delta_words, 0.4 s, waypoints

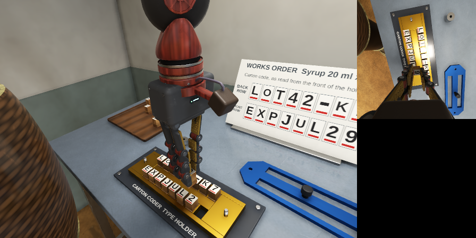R -5 263 278, -1 100 1, 77 0 64, 19. Base. Camera 370, -4 49 87, 100 9 0

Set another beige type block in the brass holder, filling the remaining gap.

R right 19 down 26 near 33 tipnear 1 ccw 7 close 8 B500500500
